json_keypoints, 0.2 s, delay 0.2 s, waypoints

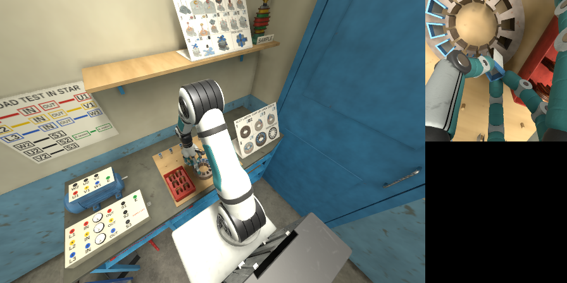R 497 -40 112, -21 -3 -98, 43 89 -12, 16, tips 0 -17 147, 91 -29 145, 9 13 146, -9 12 146, -89 -29 145. Base. Camera 8 143 886, 55 -37 -75, -56 -83 0
{"arm": {"points": [521.9, -35.8, 229.2, 489.3, -56.0, 114.1, 504.8, -23.9, 109.7], "thumb": [0.0, -17.1, 146.6], "index": [91.2, -29.5, 144.5], "middle": [9.3, 13.0, 146.0], "ring": [-8.6, 11.9, 146.5], "little": [-88.9, -28.8, 145.2]}, "base": [0.0, 0.0, 0.000]}

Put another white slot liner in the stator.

{"arm": {"points": [522.5, -32.1, 220.8, 493.8, -48.4, 105.0, 502.4, -30.4, 102.1], "thumb": [0.0, -8.3, 141.9], "index": [89.4, -29.6, 144.4], "middle": [8.8, 7.9, 143.9], "ring": [-7.7, 5.2, 143.7], "little": [-88.4, -28.5, 145.4]}, "base": [-0.1, -0.1, -0.001]}
